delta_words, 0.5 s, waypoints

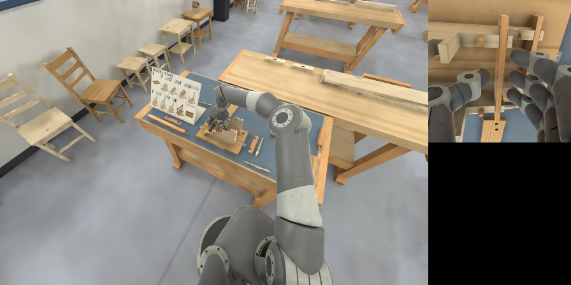R 21 775 632, -10 99 6, -89 -11 45, 23, tips 0 -24 176, 30 22 178, 0 22 178, -30 22 178. Base. Camera 868, 0 84 54, 100 0 0

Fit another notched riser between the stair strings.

R right 1 up 117 close 1t500500500i500500500m500500500r500500500 B500500500
